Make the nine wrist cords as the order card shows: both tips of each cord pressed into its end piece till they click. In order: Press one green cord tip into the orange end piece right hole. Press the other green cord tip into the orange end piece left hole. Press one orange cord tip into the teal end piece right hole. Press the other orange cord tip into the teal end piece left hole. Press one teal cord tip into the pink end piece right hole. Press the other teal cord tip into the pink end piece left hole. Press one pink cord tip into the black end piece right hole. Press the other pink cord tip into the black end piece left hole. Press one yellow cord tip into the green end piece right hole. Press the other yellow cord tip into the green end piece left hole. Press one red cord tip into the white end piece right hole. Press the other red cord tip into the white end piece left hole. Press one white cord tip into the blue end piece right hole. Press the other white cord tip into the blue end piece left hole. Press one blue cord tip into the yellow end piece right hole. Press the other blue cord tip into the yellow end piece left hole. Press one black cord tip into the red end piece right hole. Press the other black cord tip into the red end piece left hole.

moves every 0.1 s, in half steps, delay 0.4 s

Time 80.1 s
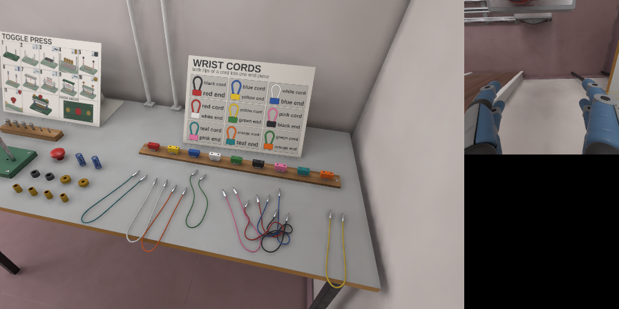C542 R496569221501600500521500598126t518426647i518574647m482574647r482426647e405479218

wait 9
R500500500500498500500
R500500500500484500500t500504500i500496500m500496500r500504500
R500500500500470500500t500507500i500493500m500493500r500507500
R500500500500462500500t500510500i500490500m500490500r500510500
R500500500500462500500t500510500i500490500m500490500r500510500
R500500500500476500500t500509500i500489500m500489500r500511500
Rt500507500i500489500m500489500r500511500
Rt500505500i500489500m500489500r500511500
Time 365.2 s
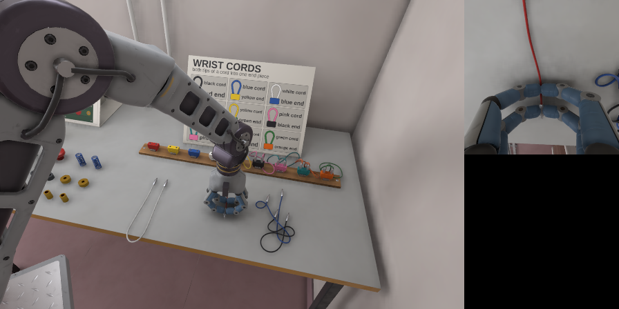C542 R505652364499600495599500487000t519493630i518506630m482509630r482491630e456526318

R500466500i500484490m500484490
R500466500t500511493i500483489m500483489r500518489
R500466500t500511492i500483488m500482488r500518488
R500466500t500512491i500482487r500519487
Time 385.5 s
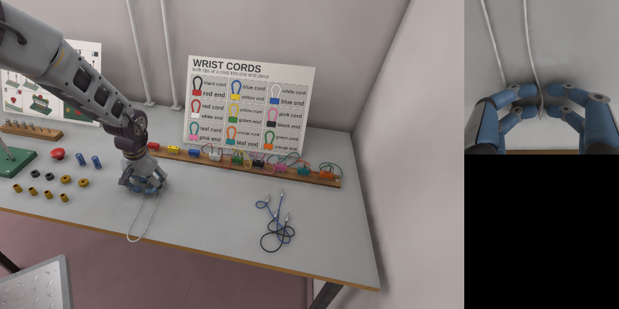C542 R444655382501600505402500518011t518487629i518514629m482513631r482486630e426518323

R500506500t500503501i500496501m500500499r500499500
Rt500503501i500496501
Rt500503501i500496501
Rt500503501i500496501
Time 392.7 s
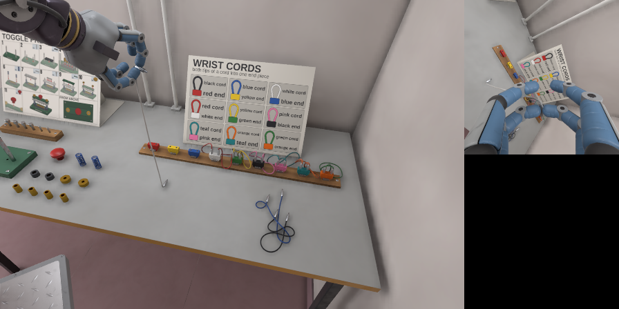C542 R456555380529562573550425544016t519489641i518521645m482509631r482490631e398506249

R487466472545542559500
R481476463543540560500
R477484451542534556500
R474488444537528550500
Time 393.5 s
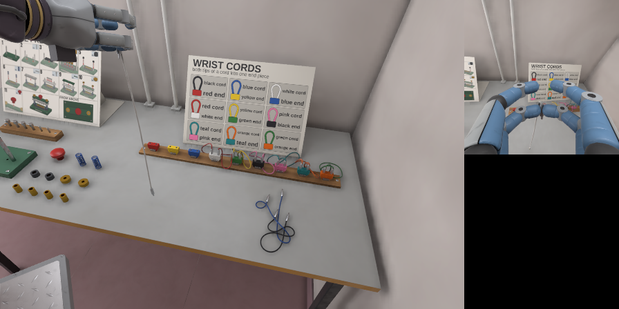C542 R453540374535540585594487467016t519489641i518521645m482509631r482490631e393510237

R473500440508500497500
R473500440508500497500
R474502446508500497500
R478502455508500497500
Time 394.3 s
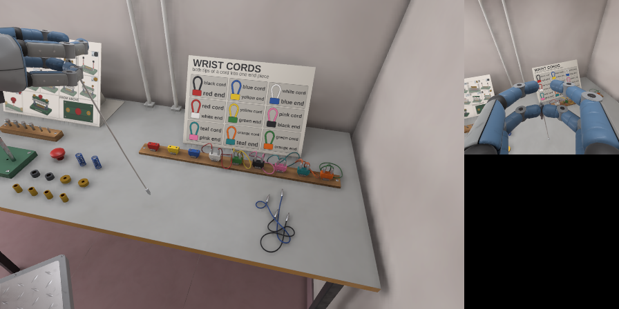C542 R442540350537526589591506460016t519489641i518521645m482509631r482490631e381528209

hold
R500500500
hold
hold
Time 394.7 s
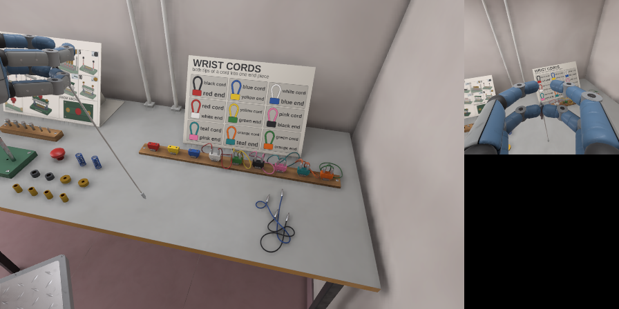C542 R440540345538524590592506460016t519489641i518521645m482509631r482490631e379534203

hold
R503512504498500502500
R505526507494500503500
R511552518487500506500
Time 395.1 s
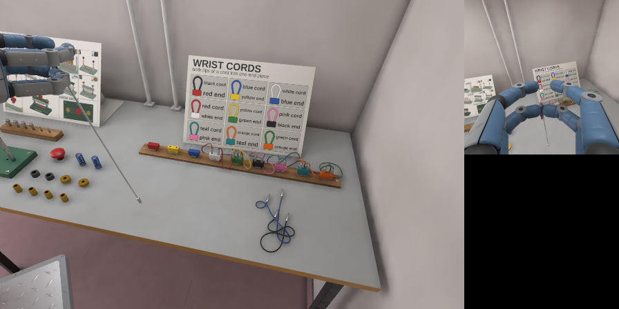C542 R440540345538524590592505460016t519489641i518521645m482509631r482490631e379534203

R520568531481502509500
R538574554476504512500
R552568576474506513500
R563558593482508513500
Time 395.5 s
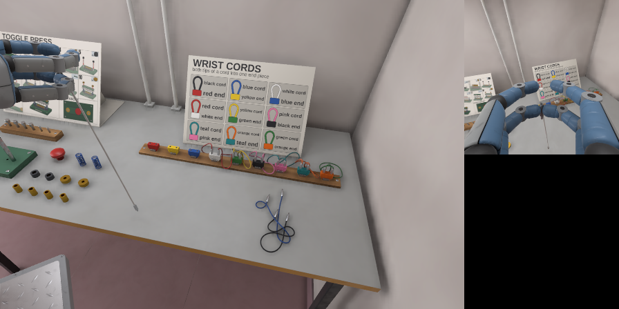C542 R440543346537527589591506460016t519489641i518521645m482509631r482490631e379533204

R565546596494508511500
R565536594506508501500
R562532591517508491500
R562532591524512488500
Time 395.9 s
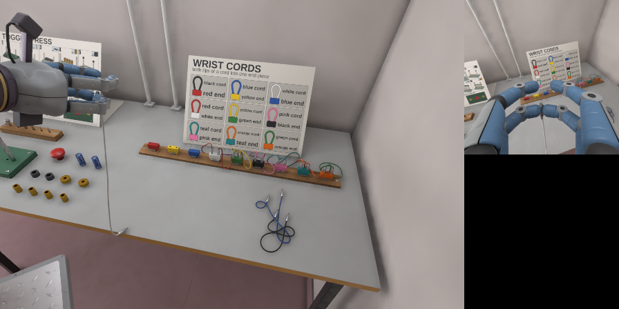C542 R448558359537544582590506456016t519489641i518521645m482509631r482490631e384520219

R565532596531516491500
R568532600533520490500
R566532602534520486500
R568534602533520482500
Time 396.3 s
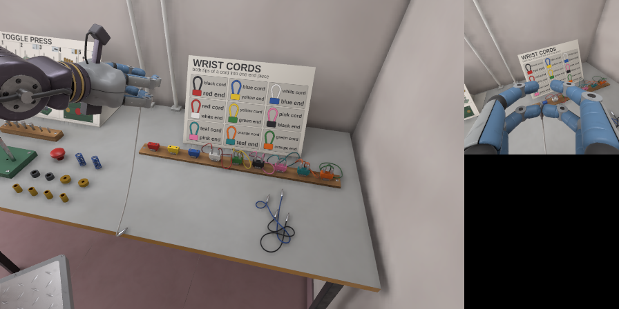C542 R461565378541540582587509452016t519489641i518521645m482509631r482491631e395507244

R569534604533520478500
R566540600534520474500
R561550597534522472500
R542576570526520473500
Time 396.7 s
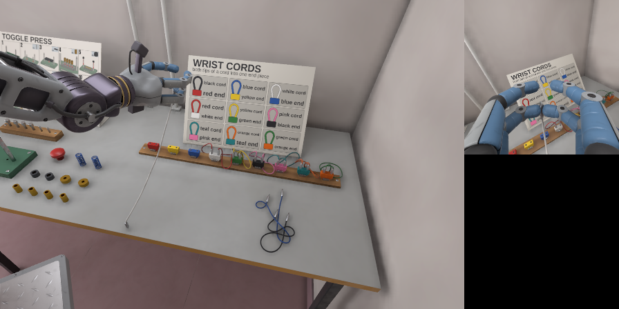C542 R475572398554519582581514443016t519489641i518521645m482509631r482491631e409503273

R518604533514518477500
R503620506504512485500
R500626500494508491500
R496624499487504498500
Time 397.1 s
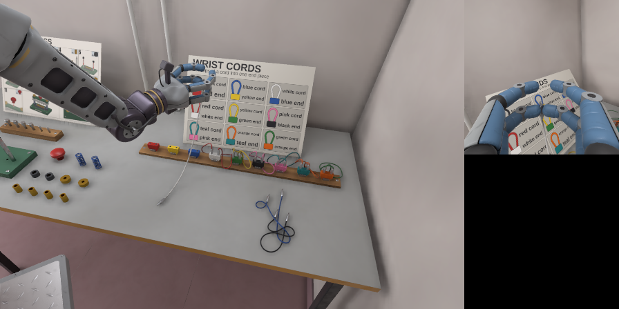C542 R489580418566492574575514435016t519489641i518521645m482509631r482491631e424511310

R489626498482502503500
R474606490481498507500
R458584483481494507500
R456552481485492505500
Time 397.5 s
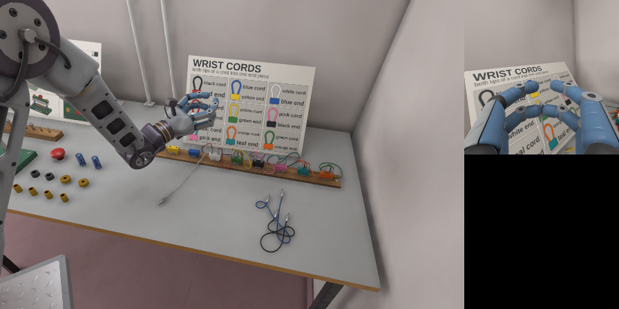C542 R490604419571485569570508429016t519489641i518521645m482509631r482491631e432527335

R467534487490494504500
R483514495
hold
R500500500498500500500
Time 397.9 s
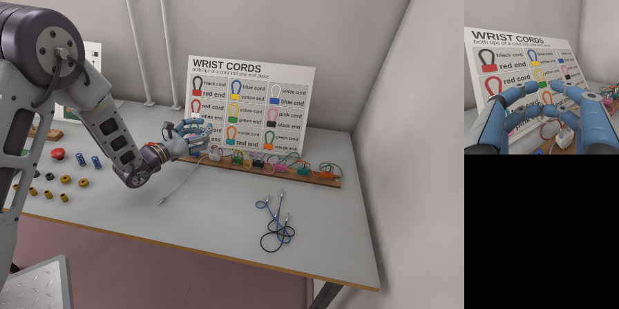C542 R484625417570497572572502430016t519489641i518521645m482509631r482491631e433536345

R500500500
hold
hold
hold
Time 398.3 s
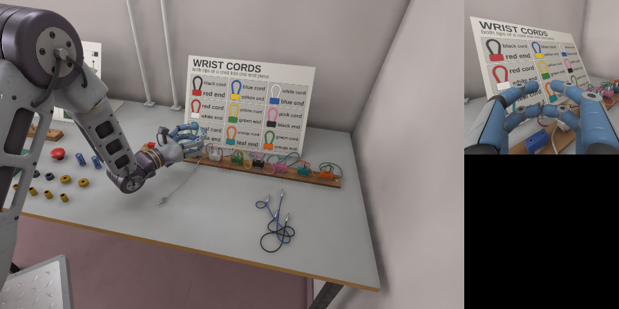C542 R481628416568499573573501432016t519489641i518521645m482509631r482491631e431537346

hold
hold
hold
hold
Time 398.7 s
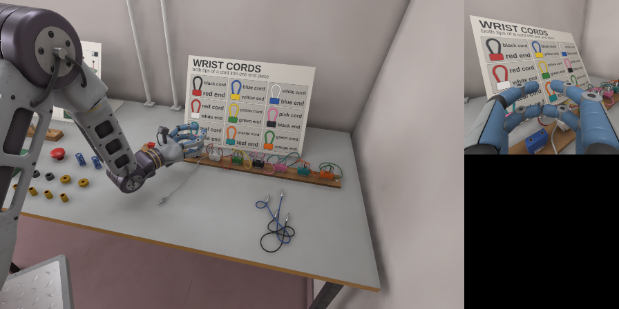C542 R481628416568500573573500432016t519489641i518521645m482509631r482491631e431537346

R498510498
R497520496
R497524496
R500518498
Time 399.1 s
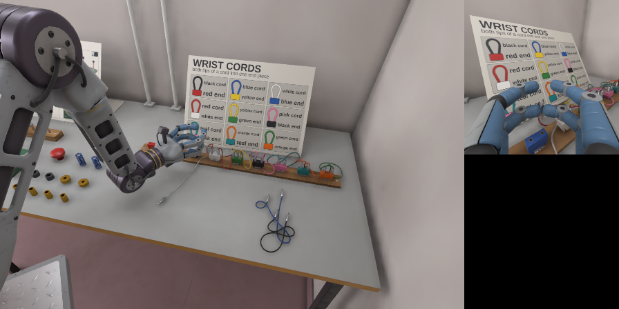C542 R481628416568500573573500432016t519489641i518521645m482509631r482491631e431537346

R500516500
R500516500
R500516500
R500512500
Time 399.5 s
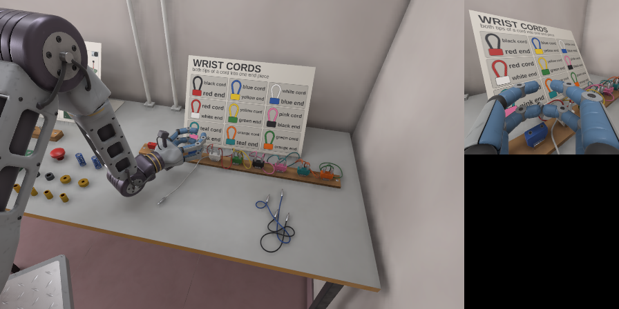C542 R480631416568500573573500432016t519489641i518521645m482509631r482491631e432539348

R500508502
hold
hold
hold
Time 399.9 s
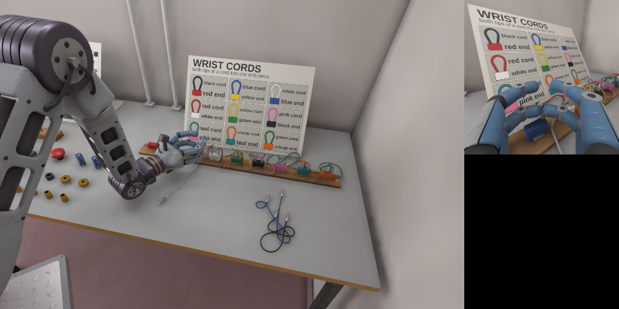C542 R480635416568500573573500432016t519489641i518521645m482509631r482491631e432542350

R500510500
R500516500
R500520500
R500522500
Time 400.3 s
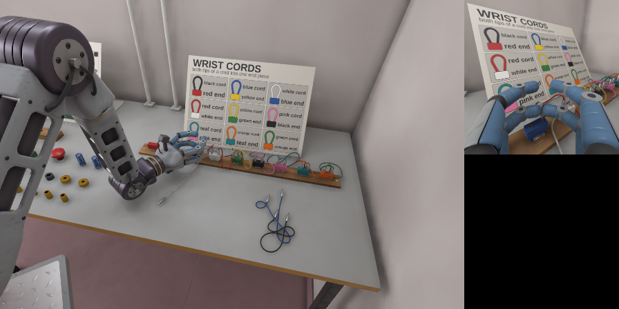C542 R481635416568500573573500432016t519489641i518521645m482509631r482491631e433542351

hold
R500518498
R500516498
hold
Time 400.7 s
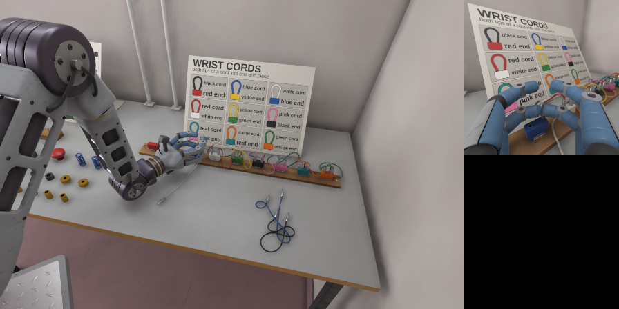C542 R481635416568499573573500432016t519489641i518521645m482509631r482491631e433543351

hold
R500506498i500501501m500485491r500515491
R500500498i500499500m500499500r500501500
Rt500499500i500500501m500501500r500499500
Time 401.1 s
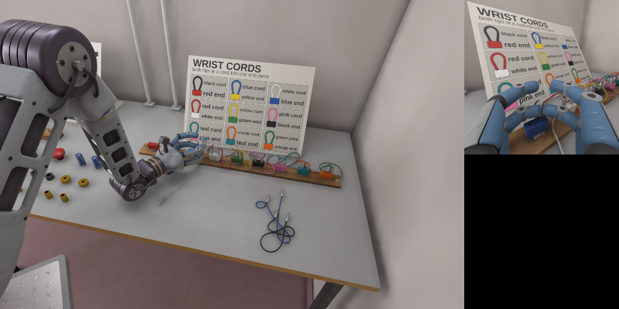C542 R481636416568499573573500432016t519489641i518521645m482509631r482491631e433544352

R500500500i500501501
R500500500t500498500
Rt500498499i500503501m500502500r500498500
R497498496t500496495i500515502m500507500r500493500
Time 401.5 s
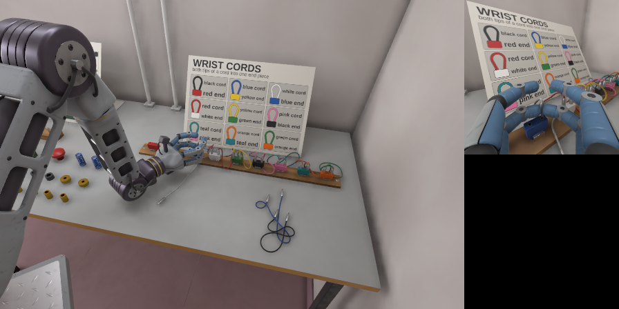C542 R480636416568500573573500432017t519489641i518522645m482509632r482491631e433543351

R495498495t500495492i500521501m500508499r500492500
R487496486t500495492i500520500
R480494479i500513499m500503500r500497500
R478490477500498500500t500499497m500501500
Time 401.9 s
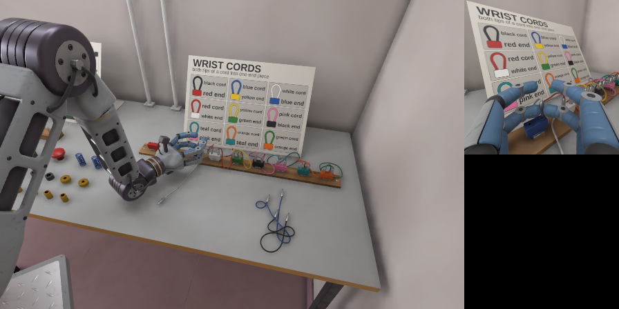C542 R480636416568500573573500432021t519487641i518524646m482510631r482490631e433543351

R482488481498498500500
R482478479495496505500t500501499i500501500
R479468473492494514500i500499500
R481458473488494524500i500498500
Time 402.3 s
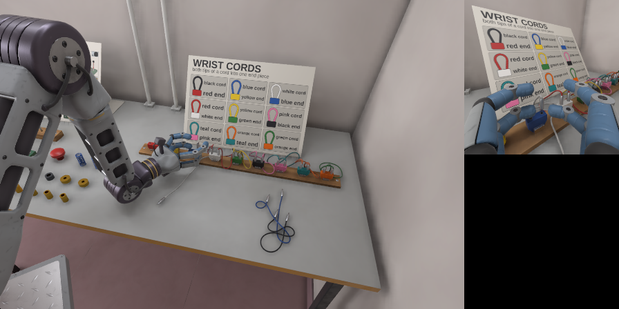C542 R477635413568500573573500432046t519482632i518544647m482517631r482483631e431542351

R488454478483492531500i500497499
R493448481479490534500i500497498
R495446483481490534500i500497497
R495446485481492532500i500498496
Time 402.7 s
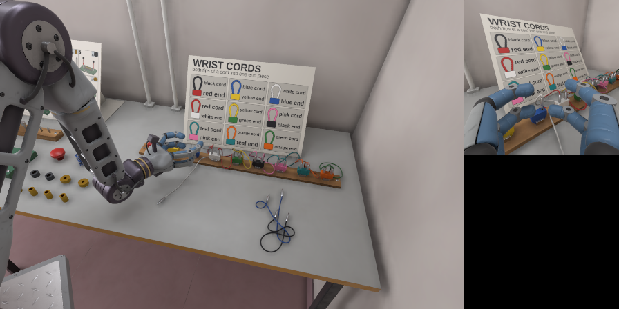C542 R474630408565507575575502434047t519482631i518546647m482517631r482483631e429535345

R495448485481492530500i500498496
R492450479478490526500i500498496
R489456471476488526500i500498496
R486466466471488523500i500497496
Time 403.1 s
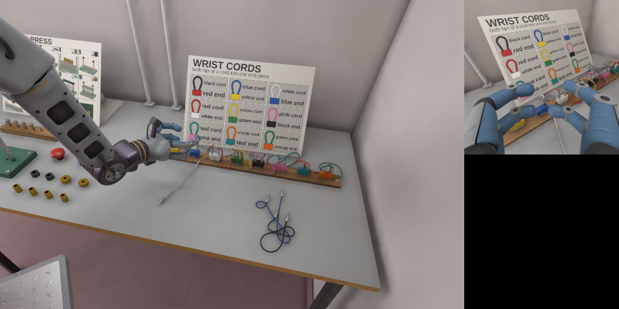C542 R472620404556530577578511438043t519483631i518542644m482517631r482483631e425517322

R483474460470488523500i500497496
R479484459464490526500i500497496
R478492457459492531500i500498496
R477500459458492526500i500498496
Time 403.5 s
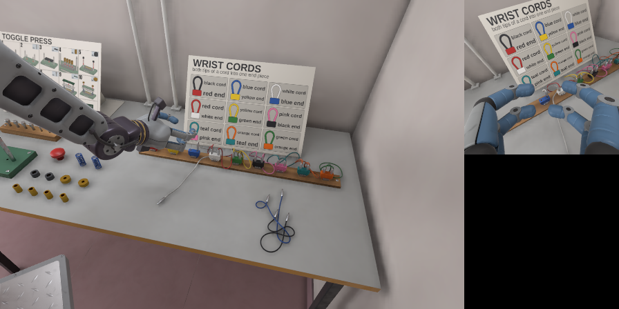C542 R470611400543551574580517442039t519483631i518538640m482517631r482483631e420507300

R476504457459488519500i500498497
R476506457456488518500i500498497
R477508459453488520500i500497498
R477510461449488521500
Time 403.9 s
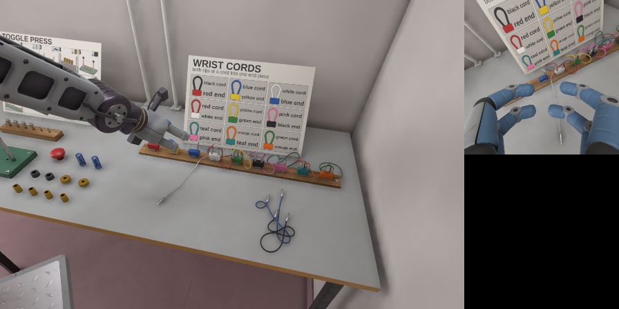C542 R465609391527575560580517443036t519483631i518535635m482517631r482483631e416504287

R477512463445488522500i500497499
R478510467446490519500i500497500
R481510473452492516500i500497500
R486508480464494512500i500497500
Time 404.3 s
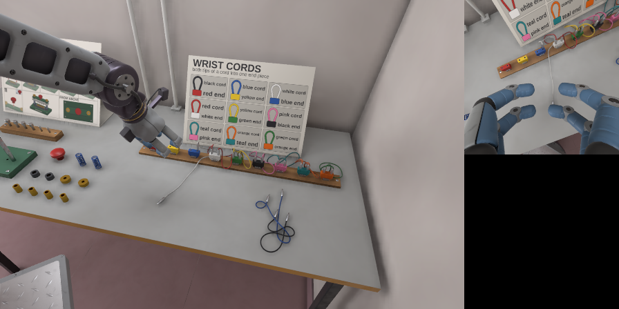C542 R460611381513592536583510445033t519483631i518532631m482517631r482483631e416504285

R492506489477496508500i500497500
R495504495489496504500i500497500
Ri500497500
R500500500498500500500i500497500
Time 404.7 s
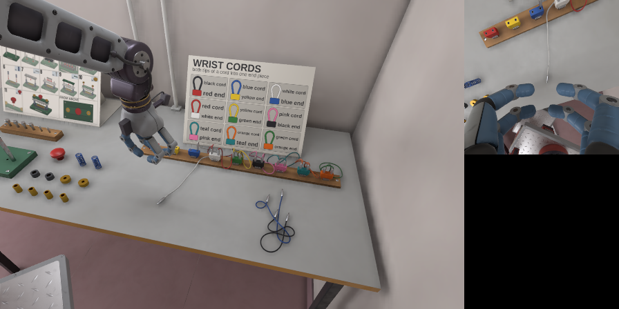C542 R456613374500600504586502449030t519483631i518529631m482517631r482483631e420506295

Ri500497500
Ri500496500
hold
Ri500497500
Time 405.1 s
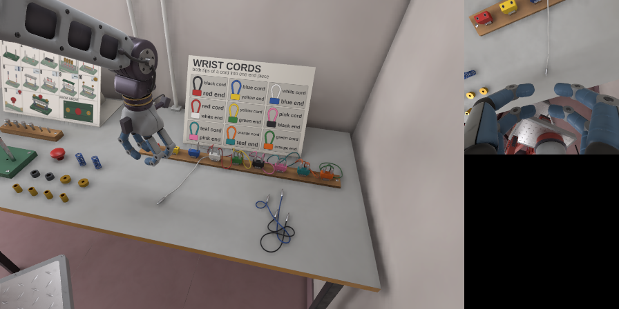C542 R455613372497600496587500451026t519483631i518525631m482517631r482483631e421507299

Ri500497500
Ri500497500
R500508502i500497500
R502522502502502500500
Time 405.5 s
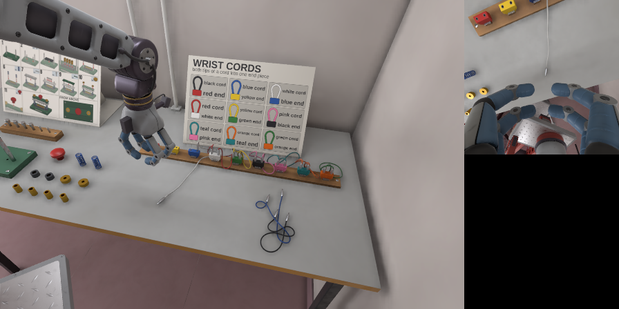C542 R455613372497600496587500450022t519483631i518521631m482517631r482483631e422507299

R509546503506506497500
R514572502510508496500
R519592503510510496500
R521600503508510497500
R519600505502510498500
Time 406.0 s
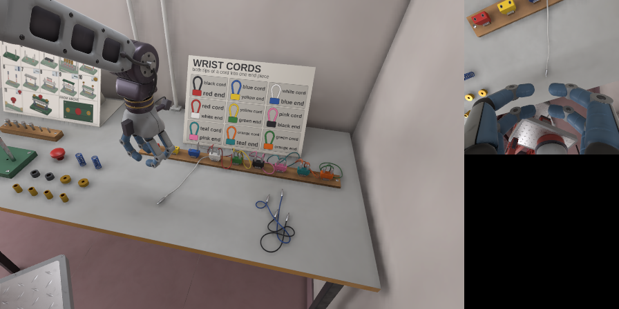C542 R455616373497600496586500449019t519483631i518518631m482517631r482483631e422508300

R515600506494506501500
R511586504490504504500
R507562503492502503500
R502538500496500503500
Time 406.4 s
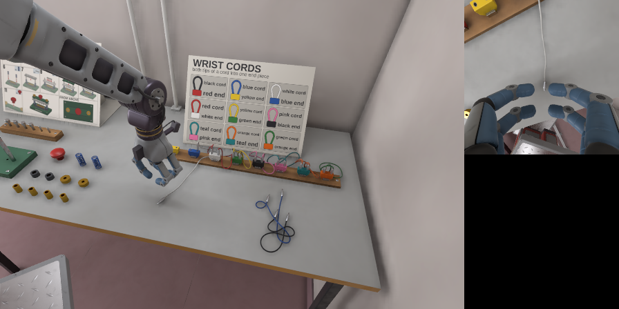C542 R459635374500600502583501444019t519483631i518518631m482517631r482483631e426510307

R500530500
R500526500
R500522500
R500514500
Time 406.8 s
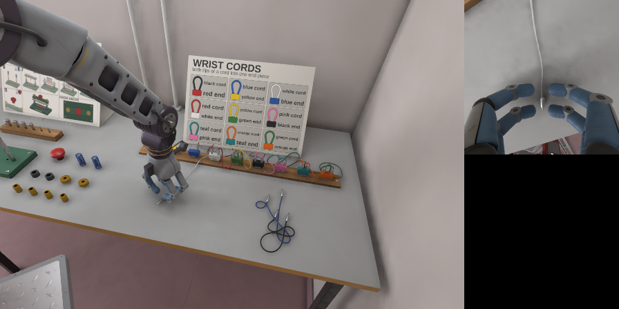C542 R461650374498600496581500441019t519483631i518518631m482517631r482483631e433517319

R500510500
hold
hold
Rt500502501i500498501m500497500r500504500
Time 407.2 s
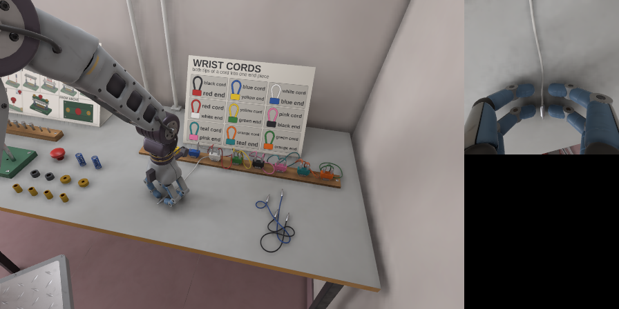C542 R461655374497600496581500442018t519483630i518517630m482517631r482483631e435520323

Rt500503501i500496501m500495500r500505500
Rr500505500
Rt500503501i500497501m500495500r500505500
Ri500497501m500495500r500505500
Rt500502501i500497501m500495500r500505500
Rt500502502i500497502m500495500r500505500
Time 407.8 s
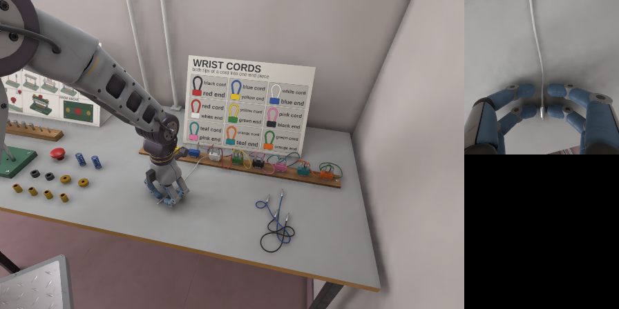C542 R461655375497600497581500442015t519485629i518516629m482515631r482485631e435520323

Rt500503502i500497502m500501500r500500499
Rt500503501i500496501r500500499
Rt500503501i500496501m500501499
Rt500503501i500496501
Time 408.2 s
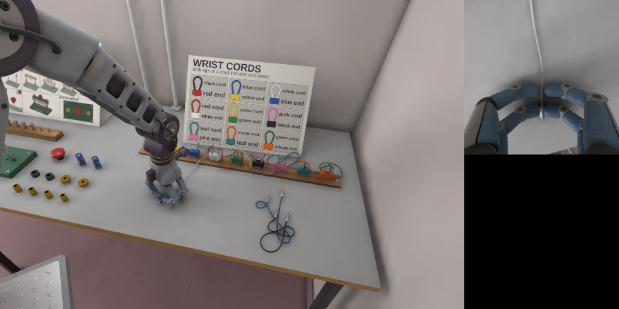C542 R461655375497600497581500442008t519488629i518512629m482510631r482490631e435520323

Rt500503501i500497501
Rt500503501i500497501
Rt500503501i500496501
Rt500503501
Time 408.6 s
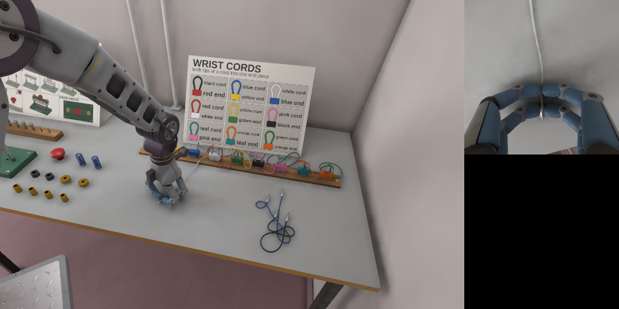C542 R461655375497600497581500442000t519491629i518508629m482511631r482490631e435520323

Rt500499500i500499500m500497499r500502499
Rt500502498i500495497m500494497r500506497
Rt500503498i500494497m500493497r500507497
R498504498t500503499i500495498m500495497r500506497
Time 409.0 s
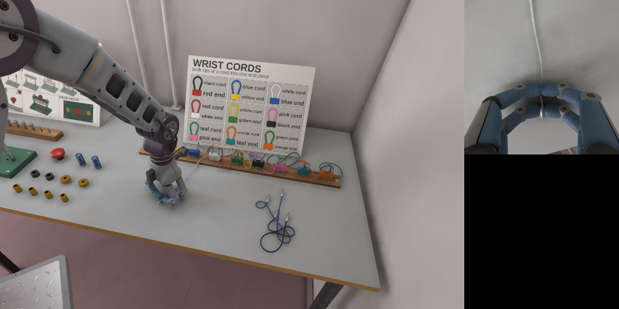C542 R461655375498600497581500442000t519493630i518507630m482511631r482490630e435520323

R498500498r500505498
R500494498
R500490498i500494497m500494497r500506497
R500488500t500504498
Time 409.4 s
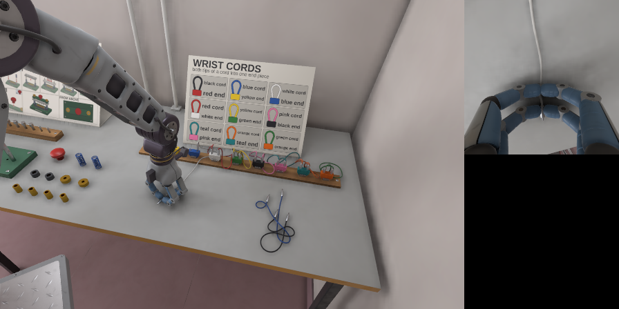C542 R461655375498600497581500442000t519493629i518506629m482510630r482491630e435520323

hold
R500498500
hold
hold
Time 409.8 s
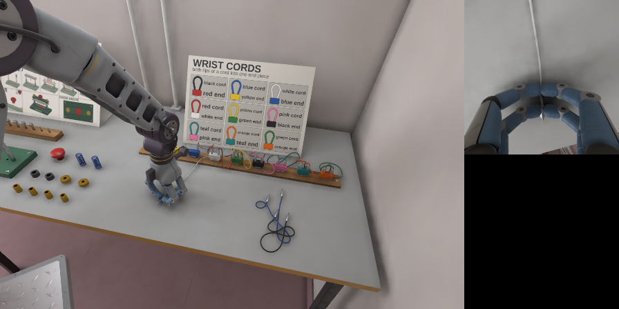C542 R461654374497600496581500442000t519493630i518506630m482510630r482492630e435519322

R500492500t500507496i500489494m500489494r500511494
R500482500t500507495i500488493m500488493r500512493
R500474500t500508495m500487493
R500472500t500509494i500487491m500486492r500513491
R500468500i500486491r500514491
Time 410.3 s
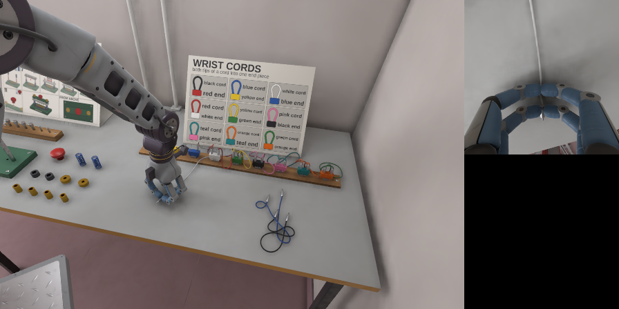C542 R461653374497600496581500442000t519493630i518506630m482510630r482492630e435519322

R500466502t500510493i500485490m500485491r500515490
R500466500m500484490r500516490
R500466500t500511492i500484489r500517489
R500466500i500483488m500483489
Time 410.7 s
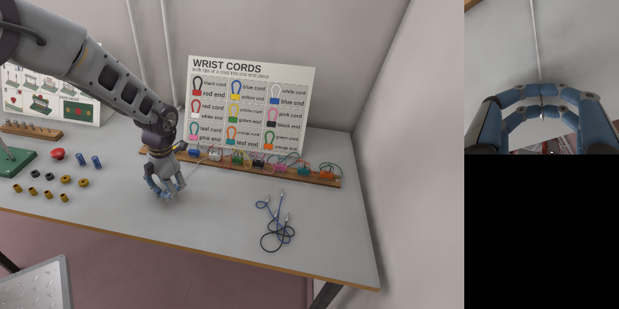C542 R461648374497600496581500442000t519493630i518506630m482509630r482492630e433517319

R500466500t500512492i500482488m500482489r500518488
R500466500t500512491i500482487m500481488r500519487
R500468500t500513490i500481486m500481487
R500470500t500514490i500480485m500480486r500521485
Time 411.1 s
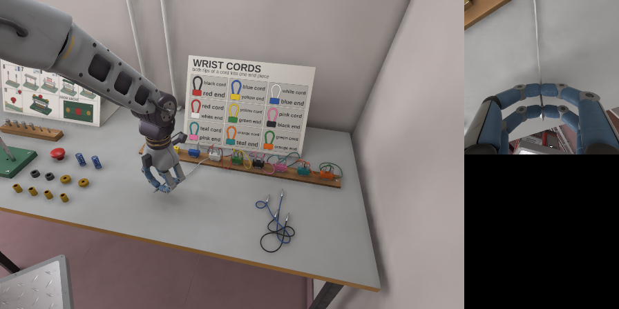C542 R461641374497600496581500442000t519493630i518506630m482510630r482492630e431515315

R500472500m500479486
R500476500t500515489i500479484m500478485r500522484
R500480500i500478483m500478484
R500484500t500515488i500477482m500477483r500523483
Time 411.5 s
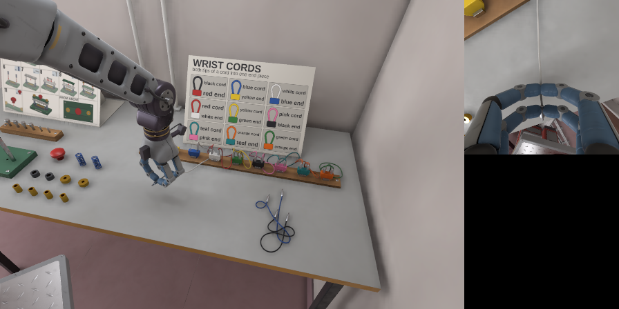C542 R461634374497600496581500442000t519493631i518506630m482509630r482492630e429513311

R500490502t500516488r500524482
R500494500t500516487i500476481m500476482r500525481
R500498500i500476480m500475481
Rt500517486i500475479r500526480
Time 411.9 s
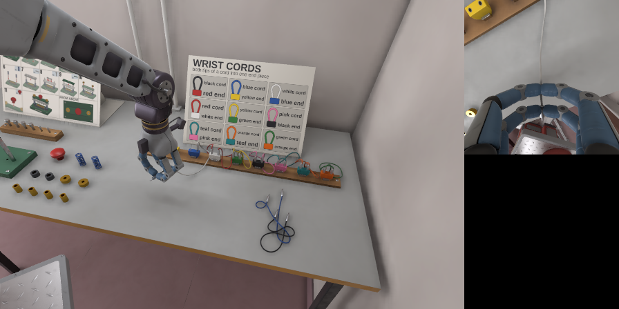C542 R461629374497600496581500442000t519494631i518506630m482509630r482492631e428512309

Rt500518486i500474479m500474480r500527479
Rt500518485i500474478m500474479r500527478
Ri500473477m500473478
Rt500517497i500490501r500528477
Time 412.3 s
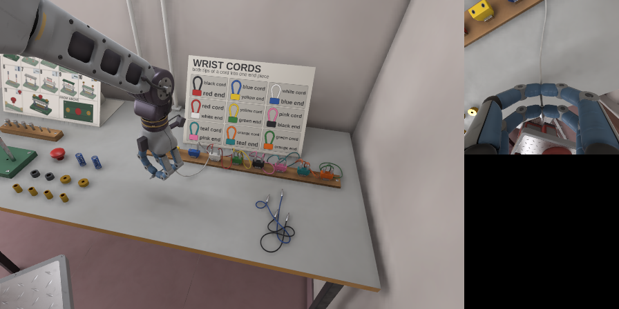C542 R461628374497600496581500442000t519494631i518506630m482509630r482492631e428511308

Rt500500508i500507506
Rt500495508i500508506
Rt500492505i500509506
hold
Ri500506505
Ri500506504
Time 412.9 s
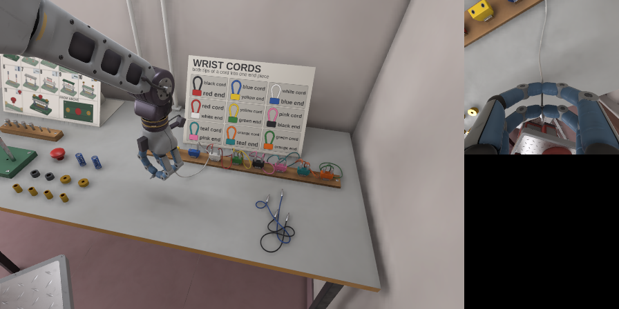C542 R461628374497600496581500442000t519497636i518508636m482509630r482492631e428511308

Ri500506504
hold
hold
hold
